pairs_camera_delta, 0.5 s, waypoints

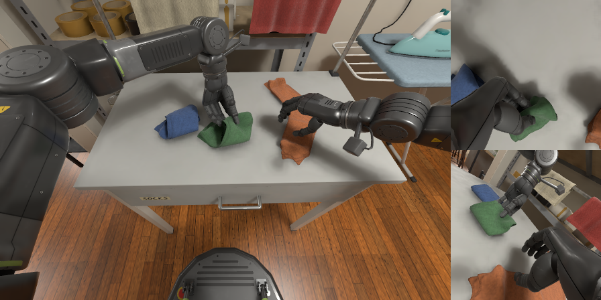R 182 -70 500, -27 30 91, -66 -75 5, 40, tips 15 19 125, 21 74 125, 4 75 125, -13 75 122, -27 77 109. L 24 -88 526, 46 87 19, 39 -1 -92, 4, tips 15 -31 125, 21 -51 126, 2 -50 126, -12 -48 122, -27 -49 109. Base. Head 0 46. Camera 1250, 0 -57 -82

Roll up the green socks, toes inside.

R: position x=+0 y=+0 z=+0 thumb thumb_x=+0 thumb_y=+0 thumb_z=-1 index index_x=+0 index_y=+0 index_z=+0 middle middle_x=+0 middle_y=+0 middle_z=+0 ring ring_x=+0 ring_y=+1 ring_z=+0 little little_x=+0 little_y=+0 little_z=+0 | L: position x=-3 y=+2 z=+13 rotation rx=-1.9 ry=+0.2 rz=-2.6 grip=-4 thumb thumb_x=+5 thumb_y=-40 thumb_z=-19 index index_x=-2 index_y=+22 index_z=-10 middle middle_x=+3 middle_y=+11 middle_z=-6 ring ring_x=-1 ring_y=+1 ring_z=+0 little little_x=+0 little_y=+0 little_z=+0 | base forward=+0 left=+0 turn_left=+0.0
